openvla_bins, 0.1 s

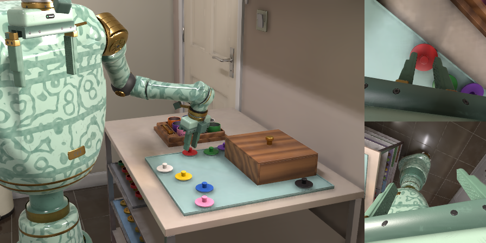R -252 -89 871, 0 95 32, -57 26 -78, 110. L 30 88 1707, -17 87 46, 71 -22 67, 30. Base. Camera 670, -1 -95 -32

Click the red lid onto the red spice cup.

128 128 128 128 128 128 255 127 130 128 128 128 128 70 128 128 128
